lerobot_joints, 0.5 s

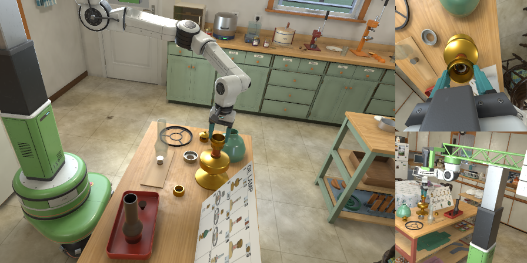R joints -10 84 109 60 -95 -71 -127, 875 -230 237, -1 0 -100, 97 -24 -1, 58. Torso joints 612. Base. Camera 782 -1097 840, 0 83 -56, 99 6 9
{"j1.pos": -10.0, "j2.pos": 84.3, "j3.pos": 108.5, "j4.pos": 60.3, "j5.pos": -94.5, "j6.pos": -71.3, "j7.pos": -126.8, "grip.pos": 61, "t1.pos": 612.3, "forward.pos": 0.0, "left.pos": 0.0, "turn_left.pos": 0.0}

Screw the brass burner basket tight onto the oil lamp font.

{"j1.pos": -9.7, "j2.pos": 83.3, "j3.pos": 108.6, "j4.pos": 59.4, "j5.pos": -93.9, "j6.pos": -70.8, "j7.pos": -126.5, "grip.pos": 51, "t1.pos": 612.4, "forward.pos": 0.2, "left.pos": 0.1, "turn_left.pos": 0.0}
